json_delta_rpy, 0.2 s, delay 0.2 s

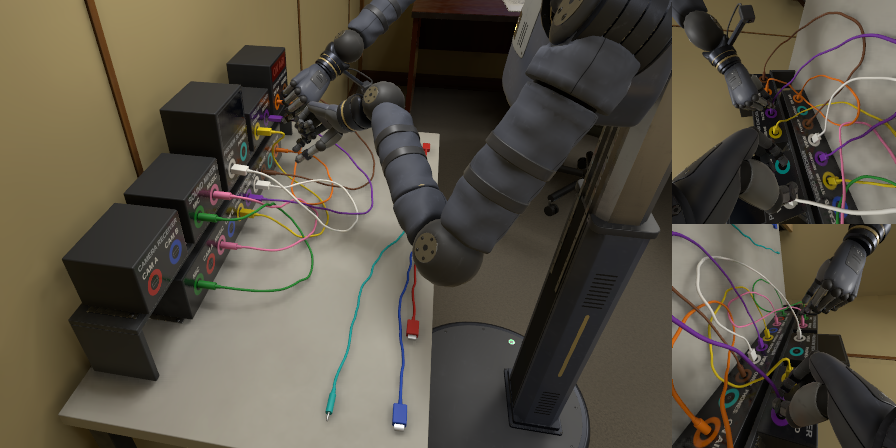R 580 -193 166, 73 7 -68, -4 100 6, 0, tips 15 37 124, 17 53 126, 7 45 63, -10 42 56, -22 41 51. L 500 -7 185, 70 28 -65, -38 93 0, 15, tips 15 -26 124, 15 -68 125, 6 -43 74, -10 -41 66, -22 -39 60. Base. Camera 266 829 673, 15 -78 -61, -98 -18 0

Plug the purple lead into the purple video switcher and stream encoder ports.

{"right": {"position": {"x": 1.7, "y": -0.2, "z": 0.0}}}
